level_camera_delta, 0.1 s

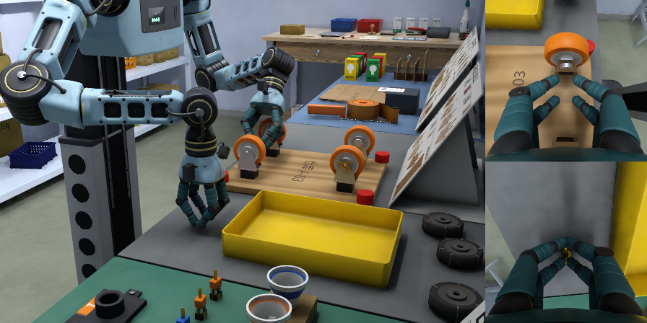R -79 448 926, 0 100 -1, 87 -1 -50, 0, tips 19 -6 130, 19 5 130, -19 7 131, -19 -8 131. L 39 385 1229, -23 77 -59, -93 -1 36, 18, tips 18 17 131, 19 -17 131, -19 -18 131, -19 18 131. Base. Camera 1316, 0 34 94, 100 1 0

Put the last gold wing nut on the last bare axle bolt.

R499486500500500500500t500507497i500488493m500483492r500517492 L500500500500500500501t500500500i500500500m500500500r500500501 B500500500
